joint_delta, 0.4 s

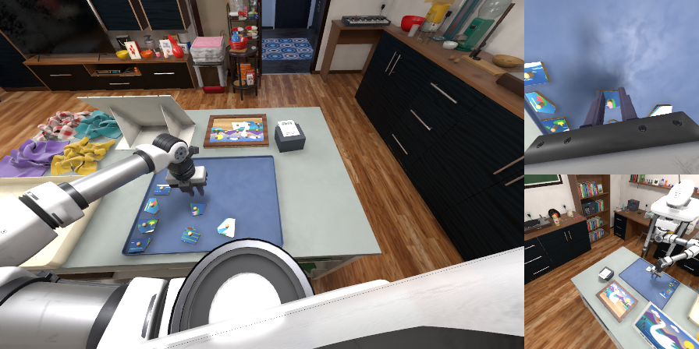R joints -83 103 100 125 85 73 -33, 612 146 68, 2 0 -100, -13 -99 0, 24. Torso joints 627. Base. Camera 242 -16 610, 59 -13 -80, -21 -98 0

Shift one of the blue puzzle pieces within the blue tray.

R439502514542511492525500 B500500500
